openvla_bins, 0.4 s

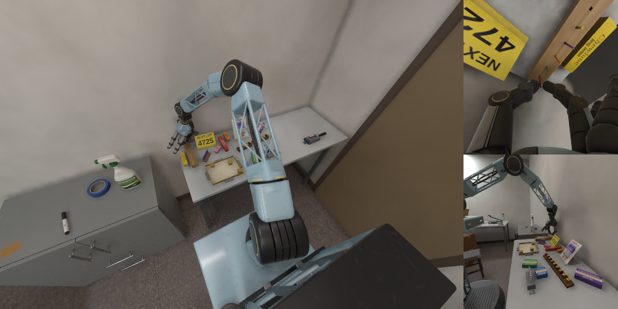R -320 -96 1134, -19 60 77, -57 58 -59, 5, tips 0 -15 176, 30 125 157, 0 14 178, -30 121 160. Camera 888, 0 -64 -77

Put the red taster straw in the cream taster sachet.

128 119 116 128 128 128 0 128 130 128 128 128 128 128 126 128 128 128 128
